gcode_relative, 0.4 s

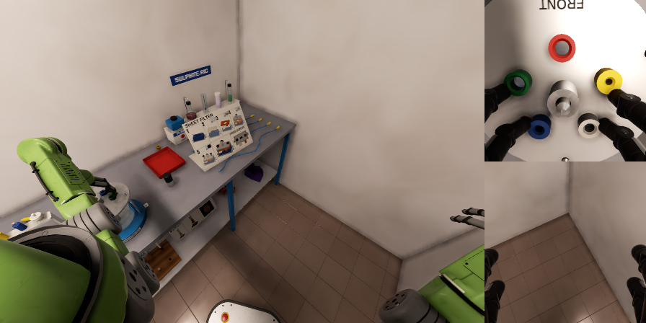R 424 -611 1120, 33 -47 -82, -82 -57 0, 126, tips 18 -74 147, 18 74 147, -18 74 147, -18 -74 147. L 351 665 1007, -1 -1 -100, -84 54 0, 94, tips 17 49 147, 18 -61 147, -18 -43 146, -18 43 147. Base. Camera 113 18 1584, 69 15 -70, 21 -98 0

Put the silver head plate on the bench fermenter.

T1 G91 G1 X-0.1 Y-0.6 Z-0.2
T2 G91 G1 X0.0 Y0.0 Z0.0 A0.0 B0.0 C-0.2 S103.0
T2 M100 (thumb) -1.4 20.4 0.1
T2 M100 (index) 5.0 -31.6 -0.3
T2 M100 (middle) 4.0 -30.8 4.4
T2 M100 (ring) 4.0 31.7 5.5
